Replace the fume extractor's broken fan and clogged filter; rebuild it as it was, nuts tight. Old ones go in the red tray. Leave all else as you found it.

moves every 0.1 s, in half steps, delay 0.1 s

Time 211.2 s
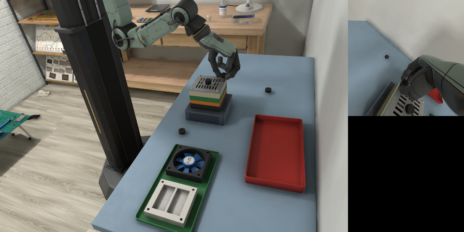C536 R533616467500600499597500477015t520539648i531573649m507573649r486551568e441589521

R499498498500422500500
R501498497500420500500t500513496i499493498
R501498497501428502500t500505499i500497499m500498499
R502498499501442502500t500499500i500501500m500501500
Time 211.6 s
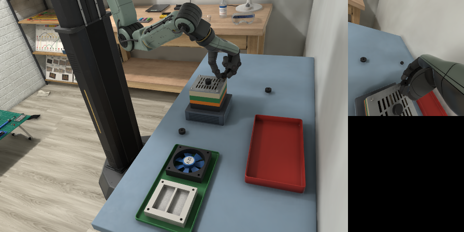C536 R533616467501600499594500535015t520539648i531573649m507573649r486552567e450587511

R500498500503486501500
R500498500503534501500i500501500m500501500
R498500501501564502500t499500500m500501500
R499500503498578501500t500498500i500502500m500503500
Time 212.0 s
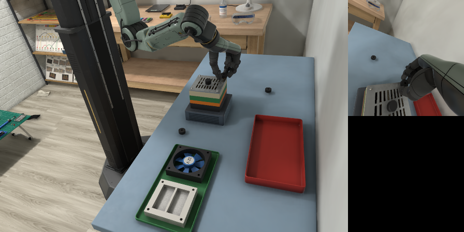C536 R533616467500600500589500545019t520537648i531575650m507574649r486552567e452586508

R499500503498580501500t500497500i499503500m500503500
R500500500499574498500t501497500i499503500
R500500500499572498500t500498500m500502500r500499503
R501500502498570501500m500502500r500498507
